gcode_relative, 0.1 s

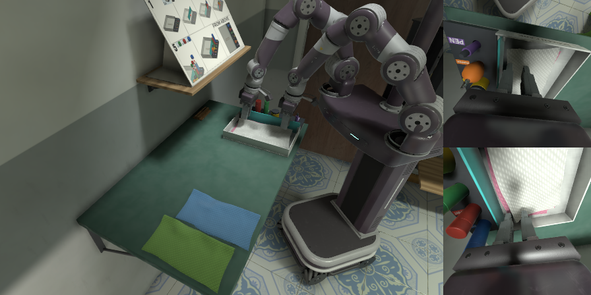R 424 -292 63, 12 -9 -99, 70 72 2, 20. L 290 -167 64, 8 -4 -100, 70 71 3, 20. Base. Camera 810 646 704, -21 -74 -64, -96 29 -1

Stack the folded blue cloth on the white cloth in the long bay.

T1 G91 G1 X2.7 Y1.7 Z6.0
T2 G91 G1 X2.2 Y1.7 Z4.7
